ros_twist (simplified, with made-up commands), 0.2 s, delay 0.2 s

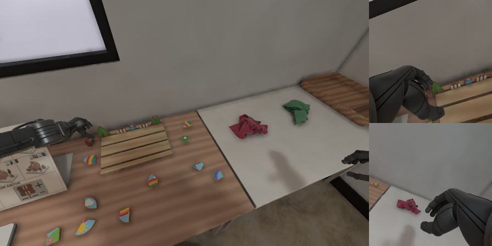R 382 -431 301, 38 25 -89, 92 3 40, 19, tips 13 24 105, 18 55 106, 3 56 106, -11 56 102, -23 57 92. L 525 437 202, 30 -26 -92, -81 -58 -10, 50, tips 13 -8 104, 18 -71 105, 3 -71 105, -11 -71 102, -24 -74 92. Base. Camera 132 7 701, 69 6 -72, 9 -100 0

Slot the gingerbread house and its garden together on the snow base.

right_twist: {linear: {x: 0.000, y: 0.000, z: 0.000}, angular: {x: 0.00, y: 0.00, z: 0.00}}
right_gripper: {position: 0.020}
right_thumb: {thumb_x: 0.000, thumb_y: 0.000, thumb_z: 0.000}
right_index: {index_x: 0.000, index_y: 0.000, index_z: 0.000}
right_middle: {middle_x: 0.000, middle_y: 0.000, middle_z: 0.000}
right_ring: {ring_x: 0.000, ring_y: 0.000, ring_z: 0.000}
right_little: {little_x: 0.000, little_y: 0.000, little_z: 0.000}
left_twist: {linear: {x: 0.011, y: 0.082, z: -0.100}, angular: {x: -0.05, y: -0.07, z: 0.57}}
left_gripper: {position: 0.051}
left_thumb: {thumb_x: 0.000, thumb_y: 0.000, thumb_z: 0.000}
left_index: {index_x: 0.000, index_y: 0.000, index_z: 0.000}
left_middle: {middle_x: 0.000, middle_y: 0.000, middle_z: 0.000}
left_ring: {ring_x: 0.000, ring_y: 0.000, ring_z: 0.000}
left_little: {little_x: 0.000, little_y: 0.000, little_z: 0.000}
cmd_vel: {linear: {x: 0.000, y: 0.000}, angular: {z: 0.00}}
